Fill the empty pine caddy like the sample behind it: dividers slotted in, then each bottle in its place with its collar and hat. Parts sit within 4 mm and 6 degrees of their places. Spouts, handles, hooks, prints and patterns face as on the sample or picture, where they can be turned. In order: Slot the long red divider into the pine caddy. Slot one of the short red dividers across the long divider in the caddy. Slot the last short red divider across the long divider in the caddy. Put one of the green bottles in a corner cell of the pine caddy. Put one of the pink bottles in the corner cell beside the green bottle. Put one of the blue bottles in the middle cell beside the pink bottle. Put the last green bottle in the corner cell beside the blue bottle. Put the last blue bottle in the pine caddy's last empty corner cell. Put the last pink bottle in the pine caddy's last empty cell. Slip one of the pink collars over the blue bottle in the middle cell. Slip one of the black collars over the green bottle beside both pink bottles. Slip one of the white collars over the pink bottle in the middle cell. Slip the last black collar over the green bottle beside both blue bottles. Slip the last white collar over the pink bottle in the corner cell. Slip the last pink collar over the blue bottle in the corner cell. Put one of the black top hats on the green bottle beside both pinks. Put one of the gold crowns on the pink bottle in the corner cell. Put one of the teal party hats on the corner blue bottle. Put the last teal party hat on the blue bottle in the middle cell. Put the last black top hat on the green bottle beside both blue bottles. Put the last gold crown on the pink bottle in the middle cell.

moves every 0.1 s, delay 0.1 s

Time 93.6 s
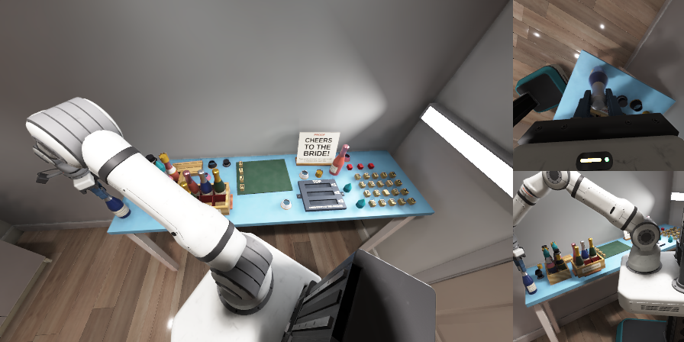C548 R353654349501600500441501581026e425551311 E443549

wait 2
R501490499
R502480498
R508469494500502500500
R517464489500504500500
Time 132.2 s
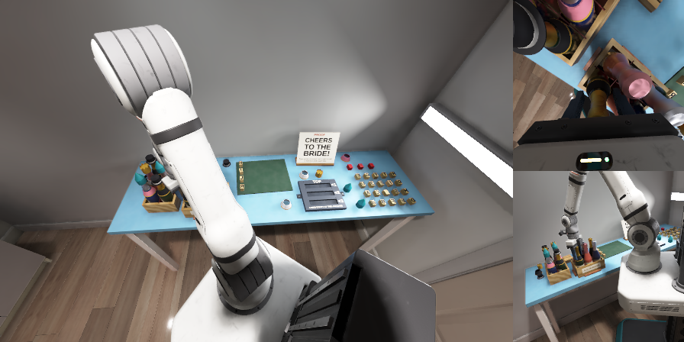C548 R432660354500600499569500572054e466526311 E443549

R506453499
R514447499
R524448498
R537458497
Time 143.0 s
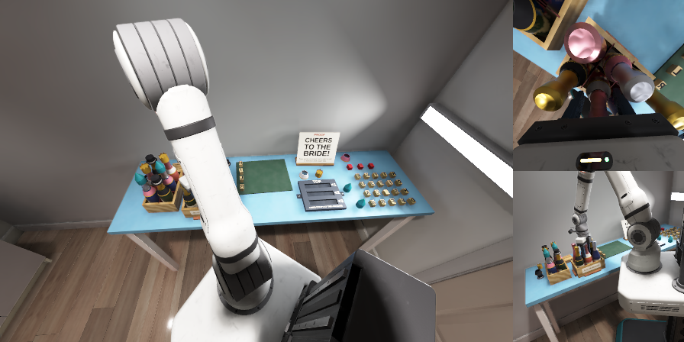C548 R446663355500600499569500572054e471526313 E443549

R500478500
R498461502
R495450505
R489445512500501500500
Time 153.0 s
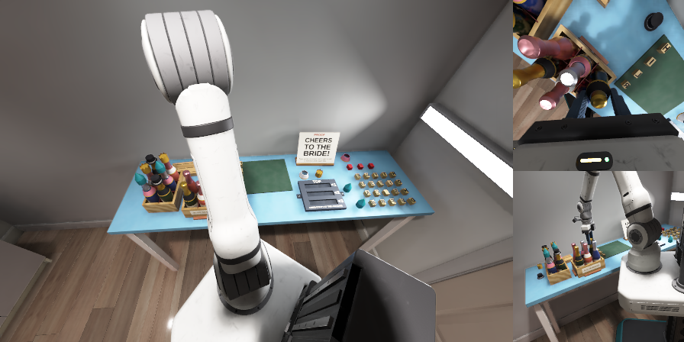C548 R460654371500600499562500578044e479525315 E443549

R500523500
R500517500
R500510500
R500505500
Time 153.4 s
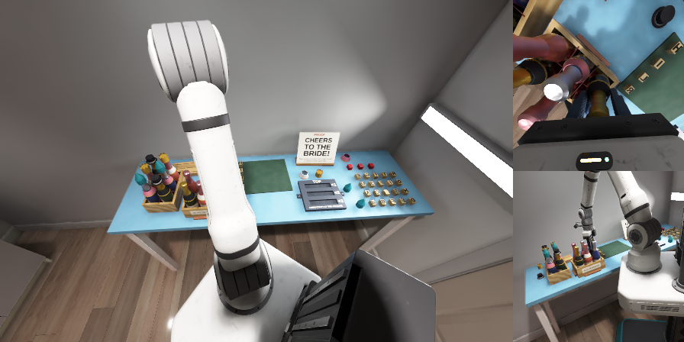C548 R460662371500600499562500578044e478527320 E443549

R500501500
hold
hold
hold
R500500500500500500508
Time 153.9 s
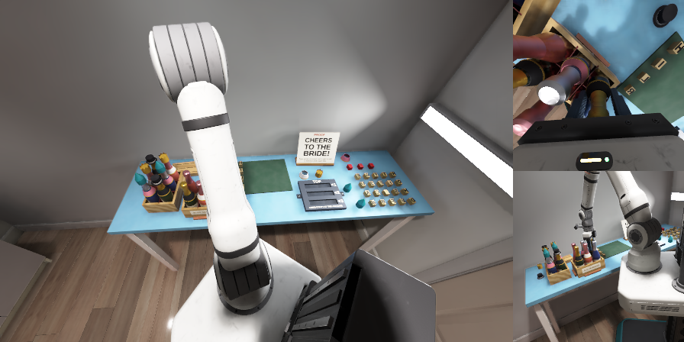C548 R460663371500600500562500578045e477528321 E443549

hold
hold
hold
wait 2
R501491500
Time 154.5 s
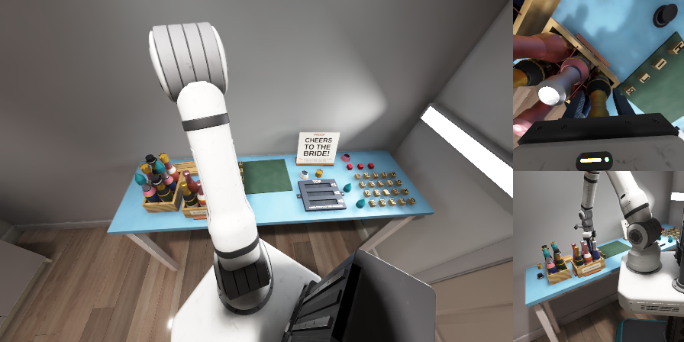C548 R460663371500600499562500578053e477528321 E443549

R502481499
R507467498500501500500
R512458496500502500500
R520458495500503500500
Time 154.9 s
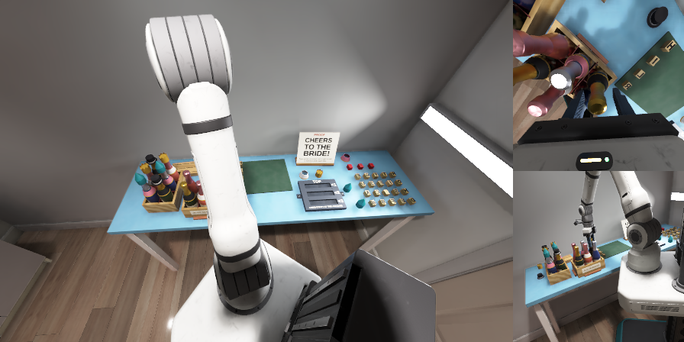C548 R463651370500600500563500577053e482523311 E443549

R529466493500504500503
R541483493500505500500
R551497493500505500500
R558509496500506499500
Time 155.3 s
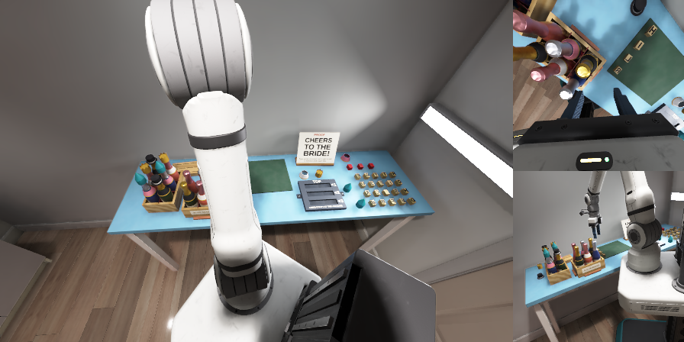C548 R477643367499600500568500573056e489519302 E443549

R561514500499506499500
R562517506499506499500
R562518511500507500500
R560519517500507499500
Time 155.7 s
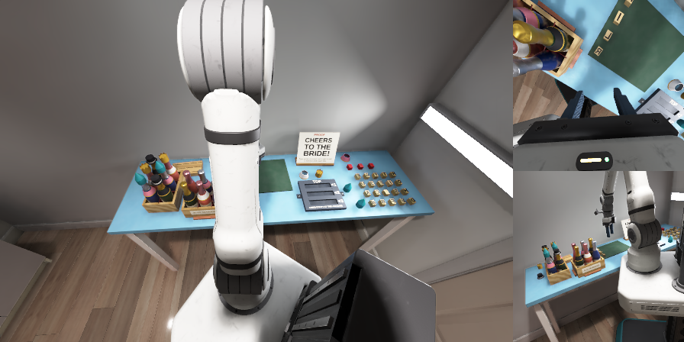C548 R502649369499600499574501567056e496521307 E443549

R558520522500507499500
R556521527500507499500
R555522530500508499500
R553523533501507499500
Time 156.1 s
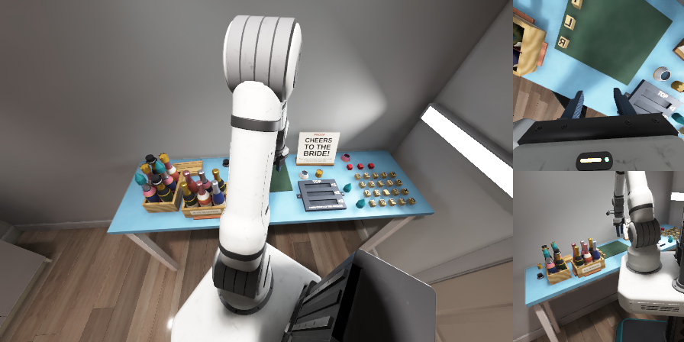C548 R524657378499600499581501559056e507527321 E443549

R551523535501507499500
R550524536500507499500
R549525536500506499500
R549526536500506500500
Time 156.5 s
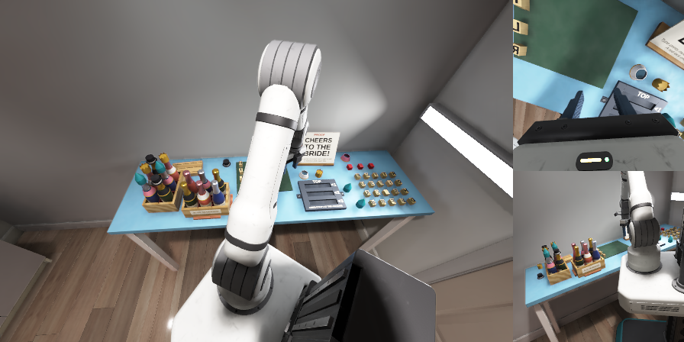C548 R544666392499600499586501551056e519539335 E443549

R548525535501505500500
R544526531501505499500
R536526526501504499500
R525523518
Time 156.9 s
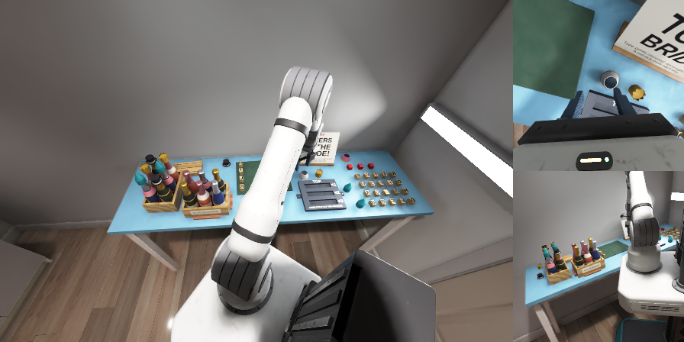C548 R562676404499600499589501545056e530553345 E443549

R514518512
R506510505
hold
R500500500500501500500
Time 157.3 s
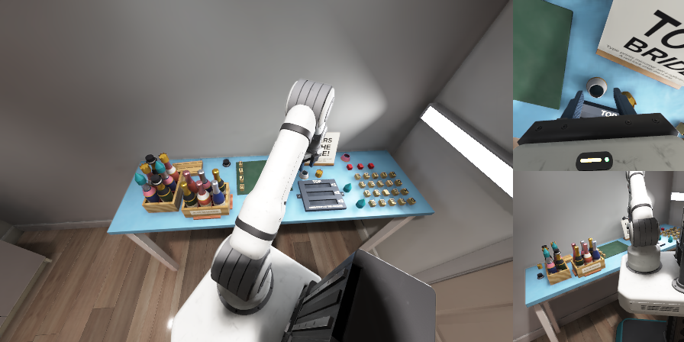C548 R566681407499600500589501545056e533558348 E443549

hold
hold
R499504497
R499509494
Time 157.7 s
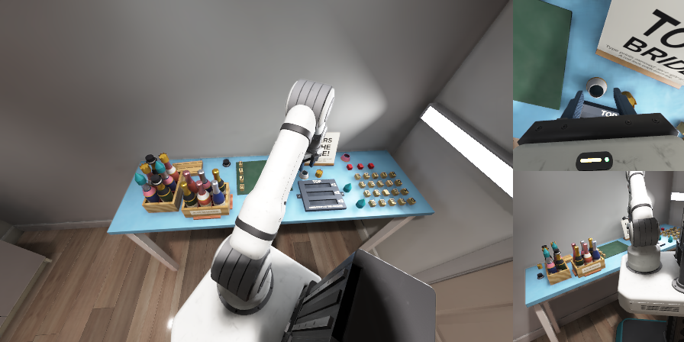C548 R565681407499600500590501544056e533558348 E443549

R499515494
R500519496
R500518498
R500513500
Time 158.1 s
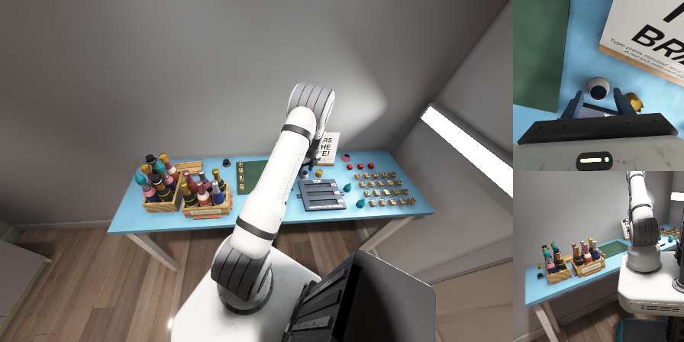C548 R565688405499600500590501544056e534561349 E443549

R500506500
R500502500
R500500500
hold
hold
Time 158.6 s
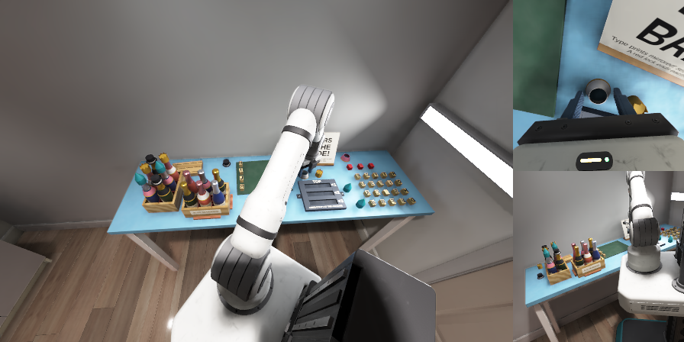C548 R565690405499600500590501544056e534562350 E443549

R500500500500500500488
hold
hold
hold
R500500500
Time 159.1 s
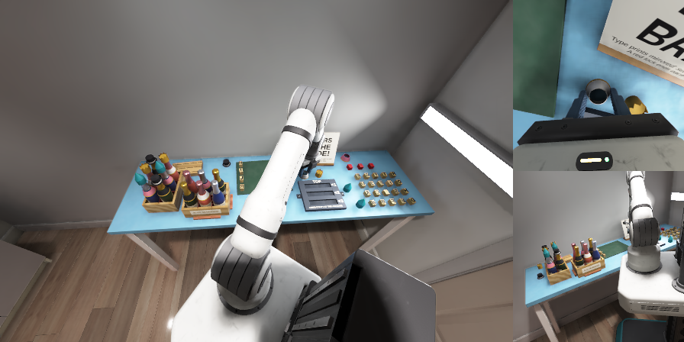C548 R565690405499600500590501544044e534562350 E443549

R500503500
R500504500
R500505500
R500504500
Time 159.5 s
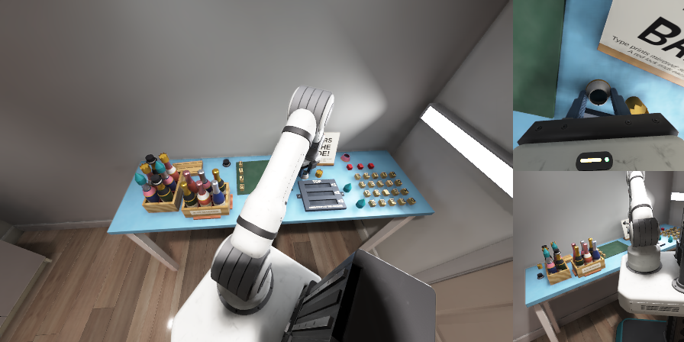C548 R565691405499600500590501544044e535563350 E443549

hold
hold
hold
hold
R500503500
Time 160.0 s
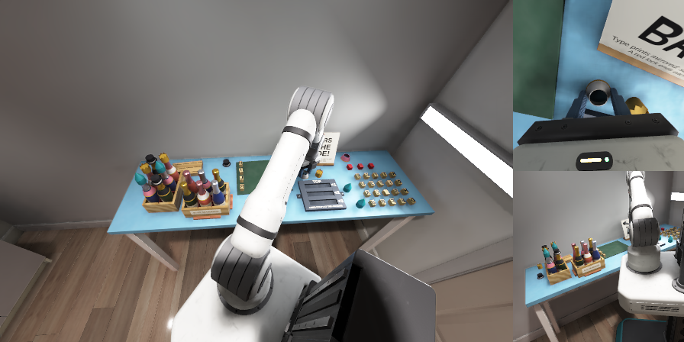C548 R565691405499600500590501544044e535563351 E443549

R500504500
R500504500
hold
hold
R499494500
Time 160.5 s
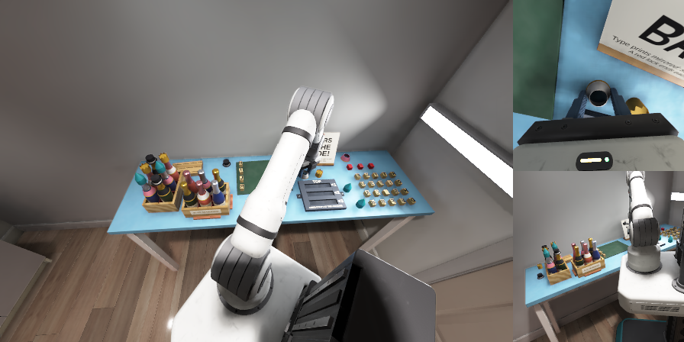C548 R565692405499600500590501544044e535564351 E443549

R498484499
R492470498500499499500
R483463495500498500500
R467462491500497500500
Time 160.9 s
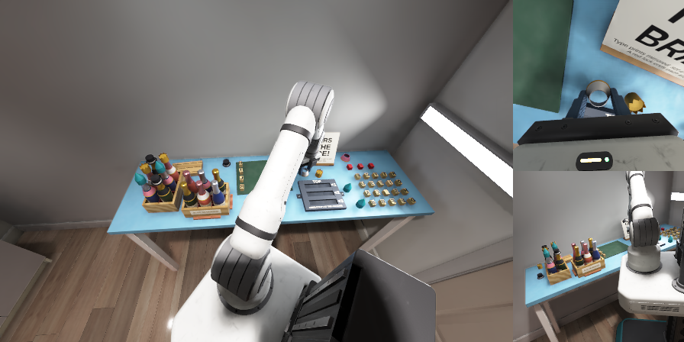C548 R562682404500600500589500545044e531556347 E443549

R454466488500497500500
R446469486500497500500
R444470485500496500500
R443470484499496500500
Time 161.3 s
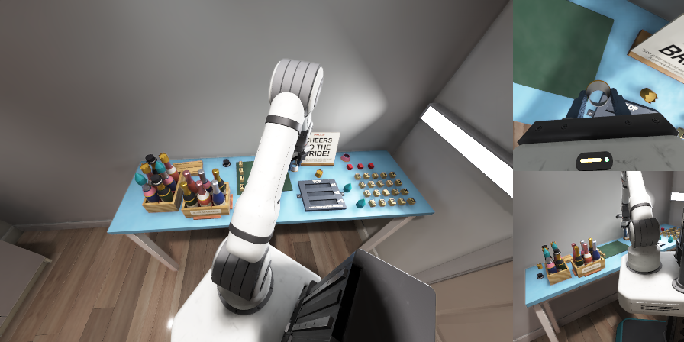C548 R542669399500600500587500549044e518542339 E443549

R442470484499495501500
R442471484499495501500
R442472484500495501500
R442472484500495500500
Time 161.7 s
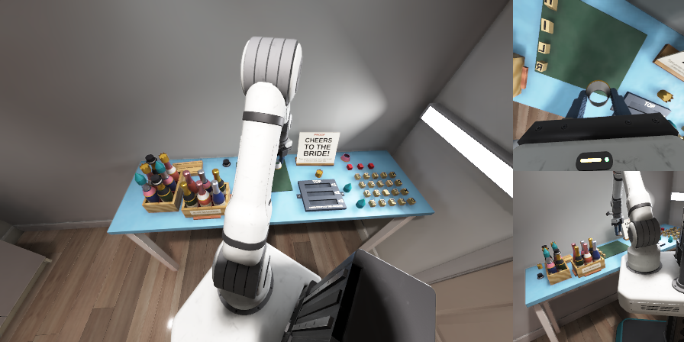C548 R519657392500600500584500555044e505532329 E443549

R441472484500495500500
R441472485499495501500
R441473485499495501500
R441474485500495501500
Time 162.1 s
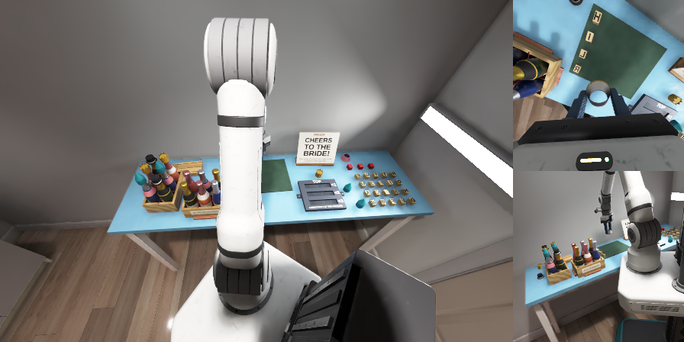C548 R496646386500600499579500561044e494525318 E443549

R440475484500495500500
R440476483500495500500
R439478484500495501500
R438484484499495501500
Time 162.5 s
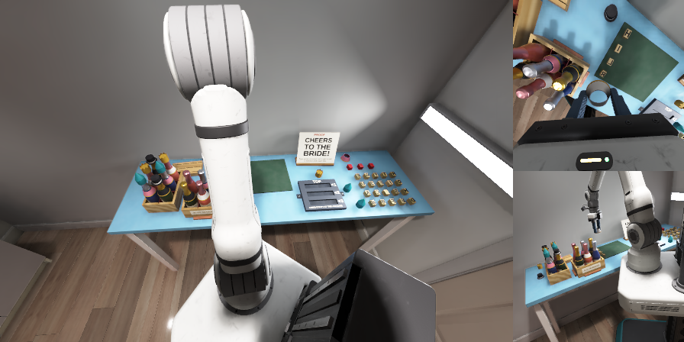C548 R472637380501600500575499566044e487521307 E443549

R437491484499496501500
R435498484500496501500
R436501484500496501500
R441504484
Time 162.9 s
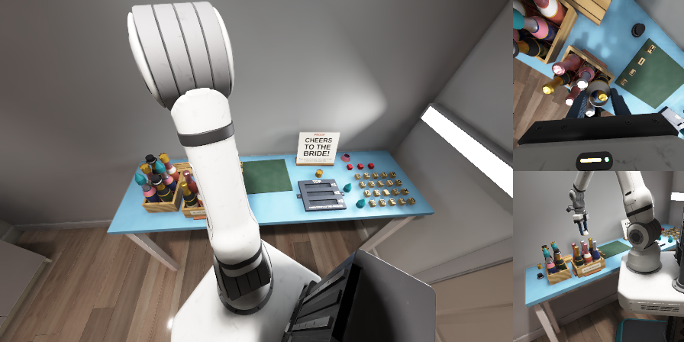C548 R447634373501600500571499570044e479521305 E443549

R448507487499497500500
R462511491
R477512495
R490508498500500501500
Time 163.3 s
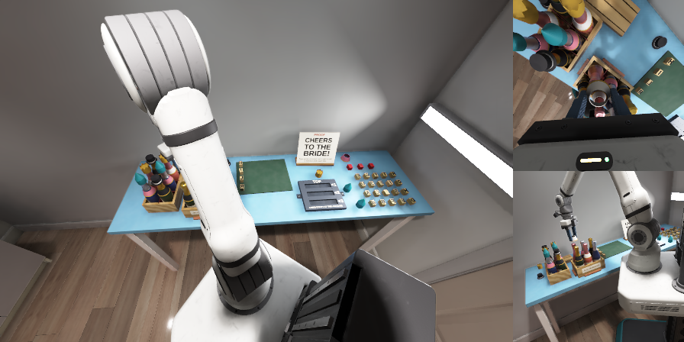C548 R431638369501600499569500572044e472523307 E443549

hold
hold
hold
R501505500
R502509500
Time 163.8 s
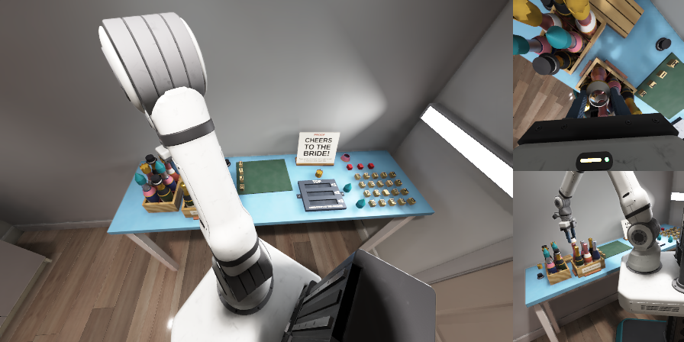C548 R430639369501600499569500572044e471524308 E443549

R502511500
R501511500
R500511500
R500512500
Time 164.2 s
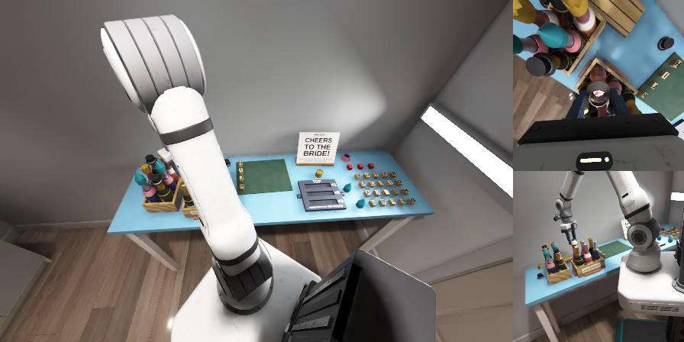C548 R431644369501600499569500572044e470525310 E443549

R500511500
R500511499
R500511500
R500512500
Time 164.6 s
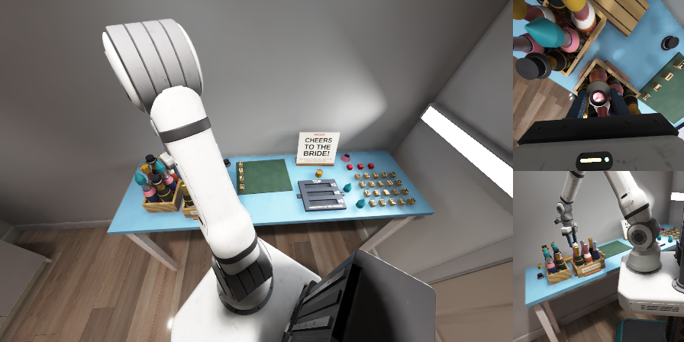C548 R431648369501600499569500572044e468526313 E443549

R500516500
R500520500
R500525500
R500526500
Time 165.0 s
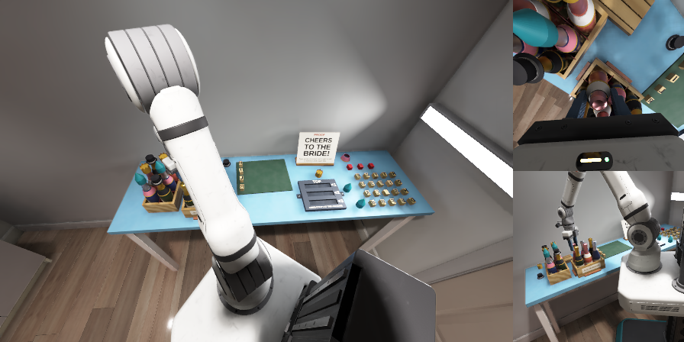C548 R431655369501600499569500572044e465529317 E443549

R500521500
R500514500
R500507500
hold
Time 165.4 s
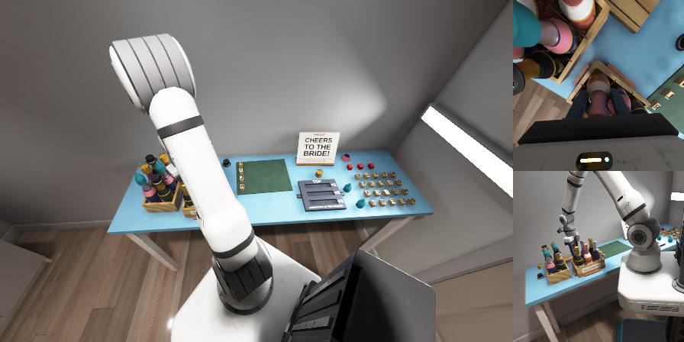C548 R431663369501600499569500572045e463532321 E443549

hold
hold
R500500500500500500508
hold
hold
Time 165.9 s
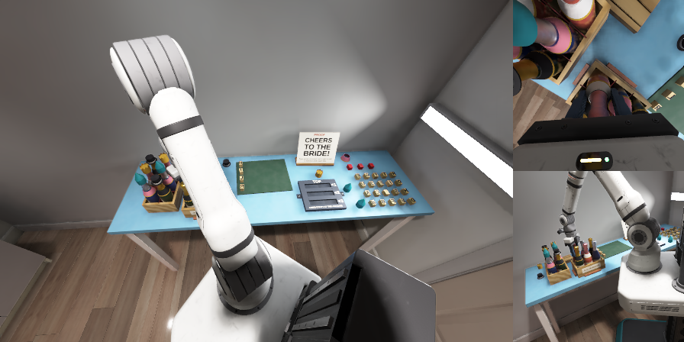C548 R431663369501600499569500572047e463532321 E443549

hold
hold
hold
hold
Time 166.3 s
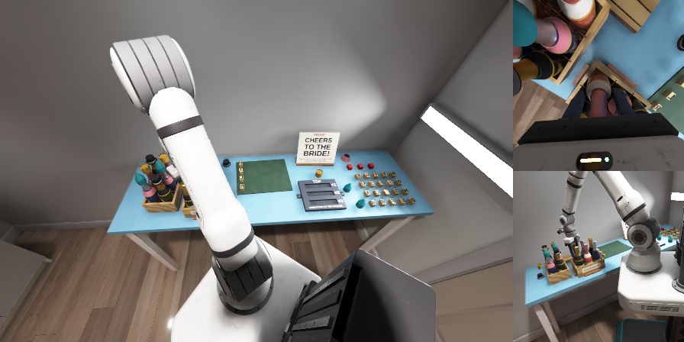C548 R431663369501600499569500572053e463532321 E443549

hold
R500492500
R500482500
R500468500
R501459500
R501454500
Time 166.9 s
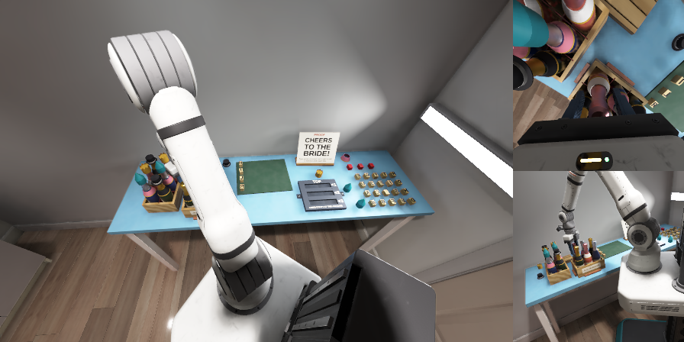C548 R431655369501600500569500572053e467527314 E443549

R500456500
R500465500
R500477500
R500488500
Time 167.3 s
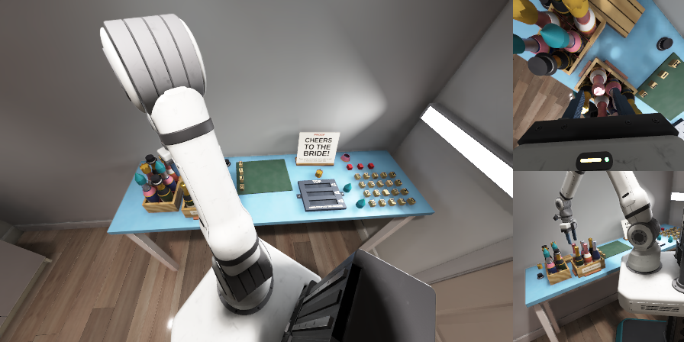C548 R431639369501600500569500572053e472523307 E443549

hold
hold
hold
B498500498
B491500491
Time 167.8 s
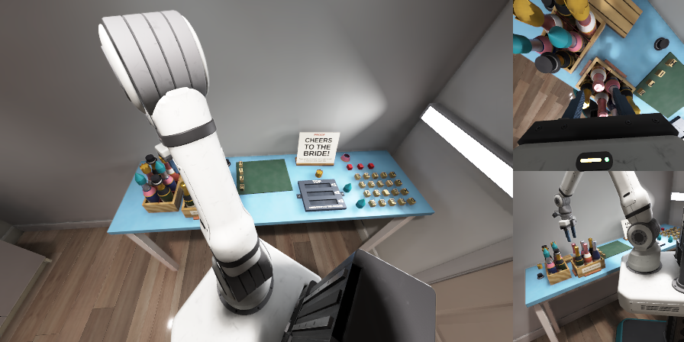C548 R431637369501600499569500572053e473523306 E443549

B482500480
R502499499 B472501466
B464501453
R501500501 B456501442
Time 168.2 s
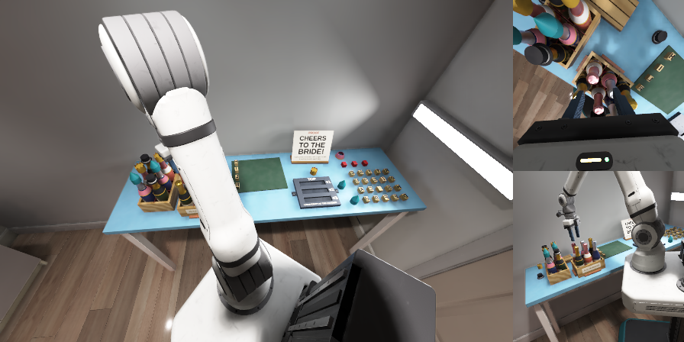C548 R431637369501600499569500572053e474523306 E443549

B449502430
R502500500 B444502421
B441503413
B440503408
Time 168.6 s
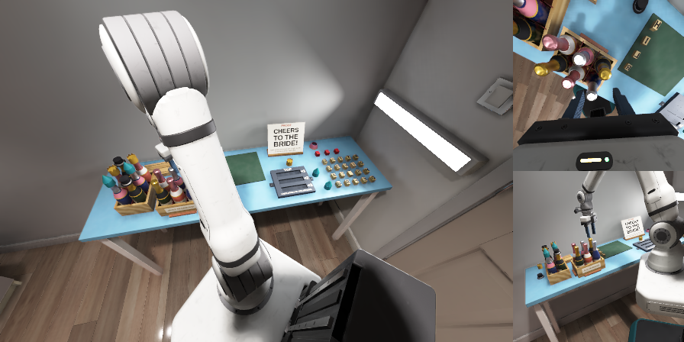C548 R431637369501600499569500572053e476523306 E443549

B441504403
B445505406
B449505409
B455506417
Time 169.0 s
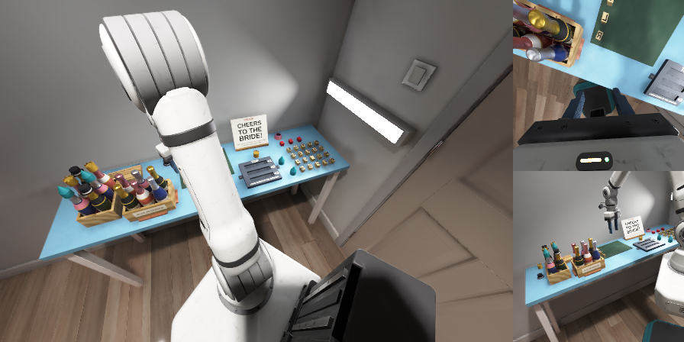C548 R431637369501600499569500572053e475523306 E443549

B462506428
B471506441
R498501502 B480507460
B490507478
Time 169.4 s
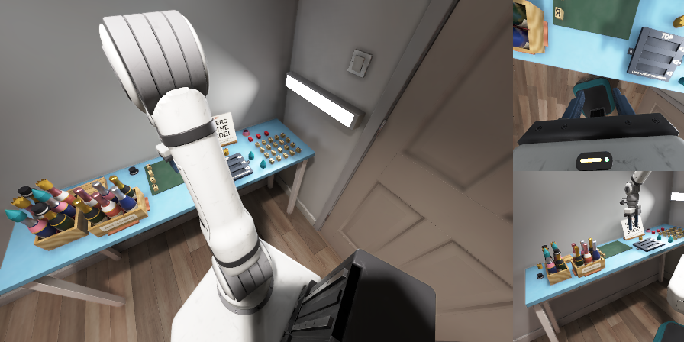C549 R431637369500600499569500572053e473523306 E443549

R498500499 B500507486
B509507482
B519507469
B528506452
